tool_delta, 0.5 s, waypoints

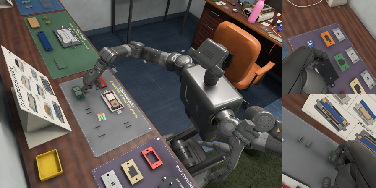R -170 844 778, 3 100 -8, -85 -2 -53, 22, tips 16 21 106, 17 71 107, 6 44 73, -10 40 66, -21 39 59. L 291 640 313, -77 63 13, -20 -42 88, 96, tips 15 12 123, 21 -106 124, 4 -106 125, -13 -107 122, -28 -104 102. Base. Camera 1746, 8 73 68, 99 -11 0

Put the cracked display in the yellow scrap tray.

R609421508502491501500t501501500i500501500m500500501r500500501l500500501 L500500500500500500500 B500500500
